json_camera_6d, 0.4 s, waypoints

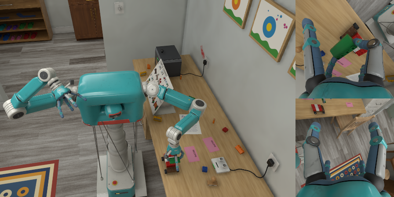R -387 47 1264, 60 79 12, -69 59 -43, 126, tips 0 -73 123, 72 0 123, 0 72 123, -72 0 123. L 163 370 1486, 7 80 60, -99 15 -8, 56, tips 0 34 122, 85 0 118, 0 -36 122, -83 0 119. Base. Camera 1412, 1 -75 -67
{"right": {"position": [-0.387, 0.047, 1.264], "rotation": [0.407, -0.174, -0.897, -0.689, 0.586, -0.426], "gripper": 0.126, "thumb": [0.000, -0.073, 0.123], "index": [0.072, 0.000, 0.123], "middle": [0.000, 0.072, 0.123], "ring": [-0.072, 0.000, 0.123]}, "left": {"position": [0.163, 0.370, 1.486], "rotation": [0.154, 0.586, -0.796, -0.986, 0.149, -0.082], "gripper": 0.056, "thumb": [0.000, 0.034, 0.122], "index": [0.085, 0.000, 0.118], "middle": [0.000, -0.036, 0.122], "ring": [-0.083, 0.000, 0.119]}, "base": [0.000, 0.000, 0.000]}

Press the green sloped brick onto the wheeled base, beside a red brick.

{"right": {"position": [-0.387, 0.047, 1.264], "rotation": [0.407, -0.174, -0.897, -0.689, 0.586, -0.426], "gripper": 0.126, "thumb": [0.000, -0.073, 0.123], "index": [0.072, 0.000, 0.123], "middle": [0.000, 0.072, 0.123], "ring": [-0.072, 0.000, 0.123]}, "left": {"position": [0.163, 0.418, 1.533], "rotation": [0.160, 0.712, -0.684, -0.987, 0.138, -0.088], "gripper": 0.042, "thumb": [0.000, -0.001, 0.104], "index": [0.085, 0.000, 0.118], "middle": [0.000, 0.012, 0.092], "ring": [-0.085, 0.000, 0.117]}, "base": [0.000, 0.000, 0.000]}
